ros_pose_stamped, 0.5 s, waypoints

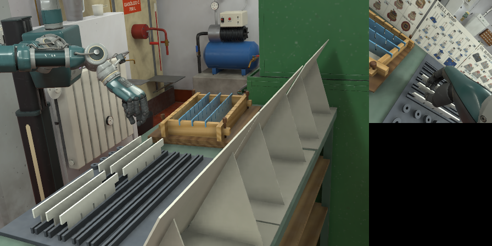R 429 -421 130, 1 1 -100, 94 -35 1, 12, tips 15 34 125, 24 60 126, 6 60 125, -10 40 66, -21 39 59. Base. Camera 719 -1637 551, -11 94 -34, 99 9 -7
pose: {position: {x: 0.4286, y: -0.4211, z: 0.1298}, orientation: {x: 0.822, y: 0.570, z: 0.007, w: 0.002}}
gripper: {position: 0.0117}
thumb: {thumb_x: 0.0147, thumb_y: 0.0336, thumb_z: 0.1246}
index: {index_x: 0.0239, index_y: 0.0603, index_z: 0.1256}
middle: {middle_x: 0.0064, middle_y: 0.0601, middle_z: 0.1252}
ring: {ring_x: -0.0097, ring_y: 0.0405, ring_z: 0.0659}
little: {little_x: -0.0213, little_y: 0.0389, little_z: 0.0594}
base: {forward: 0.0000, left: 0.0000, turn_left: 0.000}

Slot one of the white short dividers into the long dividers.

pose: {position: {x: 0.3977, y: -0.4777, z: 0.0951}, orientation: {x: 0.824, y: 0.566, z: 0.004, w: -0.002}}
gripper: {position: 0.0119}
middle: {middle_x: 0.0064, middle_y: 0.0598, middle_z: 0.1252}
ring: {ring_x: -0.0097, ring_y: 0.0405, ring_z: 0.0660}
little: {little_x: -0.0206, little_y: 0.0389, little_z: 0.0594}
